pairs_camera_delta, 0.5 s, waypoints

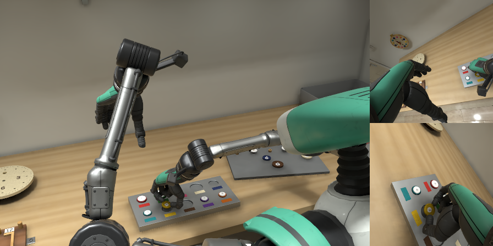R -48 238 1138, 3 90 43, -82 -23 53, 11, tips 17 28 106, 17 65 108, 6 44 68, -10 41 60, -21 41 54. L -123 19 866, 3 90 44, 57 35 -75, 96, tips 15 12 123, 21 -106 124, 4 -106 125, -13 -107 122, -28 -104 102. Base. Camera 1578, -3 -90 -44

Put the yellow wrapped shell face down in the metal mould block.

R: position x=+1 y=+9 z=+7 rotation rx=+0.0 ry=+0.0 rz=+0.0 grip=-2 thumb thumb_x=+0 thumb_y=+1 thumb_z=-1 index index_x=+0 index_y=-2 index_z=+0 middle middle_x=+0 middle_y=+0 middle_z=+0 ring ring_x=+0 ring_y=+0 ring_z=+0 little little_x=+0 little_y=+0 little_z=+0 | L: position x=+0 y=+0 z=+0 | base forward=+0 left=+0 turn_left=+0.0
